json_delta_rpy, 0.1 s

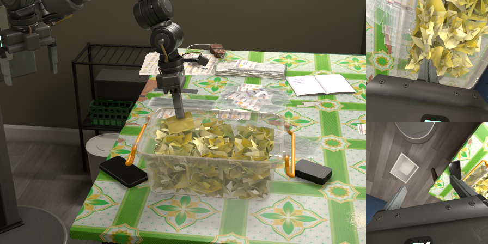R 456 34 308, 0 0 -100, 0 100 0, 110. L 608 378 155, 19 3 -98, 73 -68 12, 2. Camera 1814 -474 890, -72 52 -46, 59 81 -2

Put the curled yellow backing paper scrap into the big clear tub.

{"left": {"position": {"x": 0.6, "y": -0.5, "z": -5.6}, "rotation": {"roll": 0.0, "pitch": 0.0, "yaw": -0.2}, "grip": 0.32}}
